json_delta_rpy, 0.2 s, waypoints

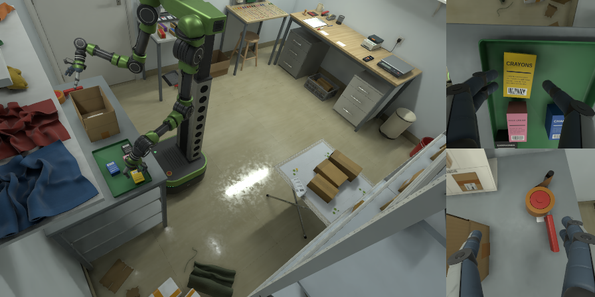R 571 -409 191, 57 0 -82, 0 -100 0, 126, tips 0 -75 145, 12 74 146, -12 74 147. L 488 370 48, 1 7 -100, 100 -7 0, 73, tips 0 46 146, 12 -45 147, -12 -45 147. Base. Camera 698 1181 1333, -47 -43 -77, -80 58 16

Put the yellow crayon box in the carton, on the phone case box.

{"right": {"position": {"x": 0.1, "y": -0.7, "z": -0.3}, "rotation": {"roll": 0.0, "pitch": -0.2, "yaw": 0.0}, "thumb": {"thumb_x": 0.0, "thumb_y": -0.6, "thumb_z": -0.1}, "index": {"index_x": 0.0, "index_y": -0.9, "index_z": 0.1}, "middle": {"middle_x": 0.0, "middle_y": -0.2, "middle_z": 0.3}}, "left": {"position": {"x": 1.1, "y": -0.3, "z": -26.6}, "rotation": {"roll": 0.0, "pitch": -0.1, "yaw": -0.1}, "thumb": {"thumb_x": 0.0, "thumb_y": 0.3, "thumb_z": 0.0}, "index": {"index_x": 0.0, "index_y": -0.4, "index_z": 0.0}, "middle": {"middle_x": 0.0, "middle_y": -0.4, "middle_z": 0.0}}, "base": {"forward": -0.3, "left": -0.2, "turn_left": 0.0}}
